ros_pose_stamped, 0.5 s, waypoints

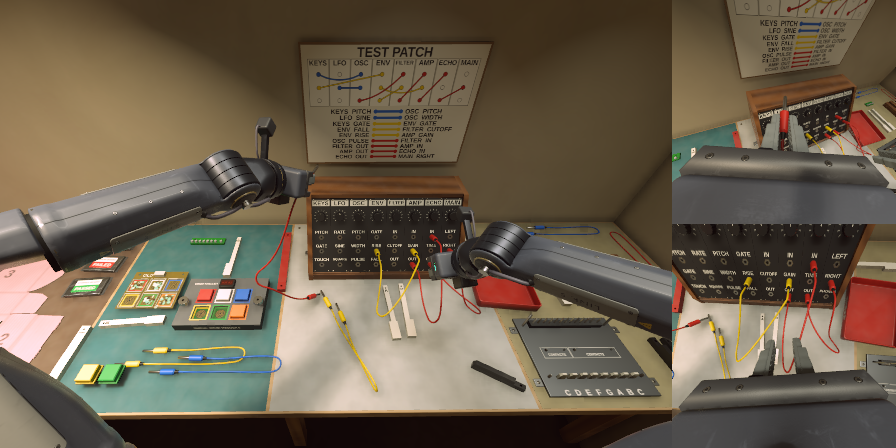R 486 -235 213, 50 8 -86, 15 -99 -1, 24. L 597 62 389, 77 -41 -49, -43 -90 6, 12. Base. Head 0 42. Camera 56 -1 746, 74 0 -67, 0 -100 0
right_pose: {position: {x: 0.4859, y: -0.2355, z: 0.2129}, orientation: {x: -0.961, y: -0.073, z: -0.264, w: 0.023}}
right_gripper: {position: 0.0240}
left_pose: {position: {x: 0.5970, y: 0.0624, z: 0.3886}, orientation: {x: 0.844, y: -0.179, z: 0.487, w: 0.137}}
left_gripper: {position: 0.0120}
base: {forward: 0.0000, left: 0.0000, turn_left: 0.000}
head: {pan: -0.002, tilt: 0.733}

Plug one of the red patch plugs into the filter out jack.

right_pose: {position: {x: 0.4731, y: -0.1955, z: 0.1942}, orientation: {x: -0.988, y: 0.052, z: -0.146, w: -0.008}}
right_gripper: {position: 0.0301}
left_pose: {position: {x: 0.6026, y: 0.0484, z: 0.4837}, orientation: {x: 0.794, y: -0.259, z: 0.514, w: 0.199}}
left_gripper: {position: 0.0000}
head: {pan: -0.004, tilt: 0.733}
